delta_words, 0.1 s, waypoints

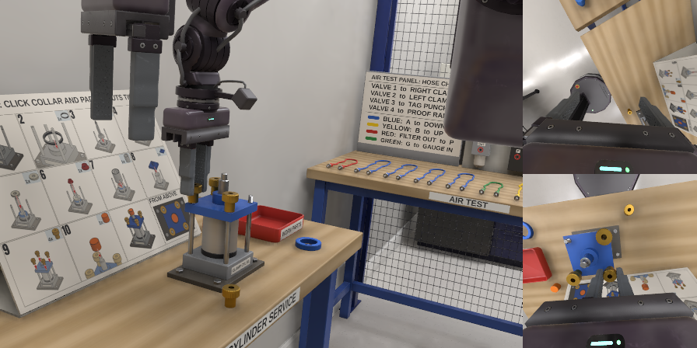R -88 214 855, 0 100 0, -50 0 -86, 23. L -127 71 530, 0 100 0, -52 0 86, 110. Base. Camera 358, 2 21 98, 100 -8 0

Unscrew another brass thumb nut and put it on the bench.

R right 0 ccw 39 close 23 L right 0 tipaway 0 B500500500
